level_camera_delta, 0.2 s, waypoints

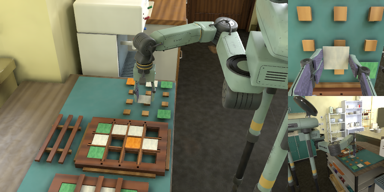R 5 730 972, 1 100 1, 99 0 -12, 54. Base. Camera 1557, 0 60 80, 100 0 0

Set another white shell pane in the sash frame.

R491500446499500500498 B500500500
